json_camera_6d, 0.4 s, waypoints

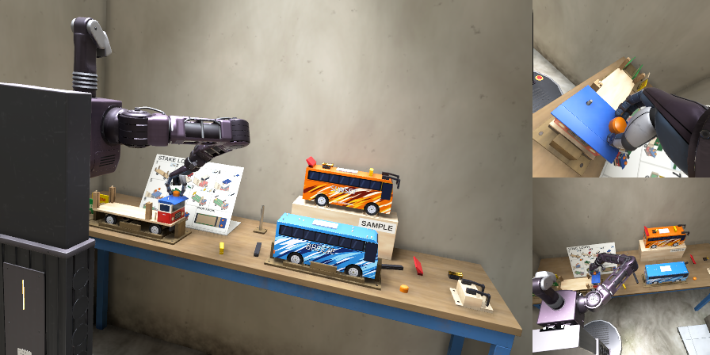R -352 60 1528, -10 97 20, -97 -14 20, 30, tips 13 18 104, 20 60 105, 5 61 105, -8 34 55, -18 33 49. Base. Camera 1358, 11 -97 -20
{"arm": {"position": [-0.352, 0.060, 1.528], "rotation": [-0.220, 0.173, -0.960, -0.970, -0.142, 0.197], "gripper": 0.030, "thumb": [0.013, 0.018, 0.104], "index": [0.020, 0.060, 0.105], "middle": [0.005, 0.061, 0.105], "ring": [-0.008, 0.034, 0.055], "little": [-0.018, 0.033, 0.049]}, "base": [0.000, 0.000, 0.000]}

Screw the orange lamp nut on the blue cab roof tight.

{"arm": {"position": [-0.352, 0.060, 1.530], "rotation": [0.572, 0.226, -0.789, -0.813, 0.031, -0.581], "gripper": 0.030, "thumb": [0.013, 0.018, 0.104], "index": [0.020, 0.060, 0.105], "middle": [0.005, 0.061, 0.105], "ring": [-0.008, 0.034, 0.055], "little": [-0.017, 0.033, 0.050]}, "base": [0.000, 0.000, 0.000]}
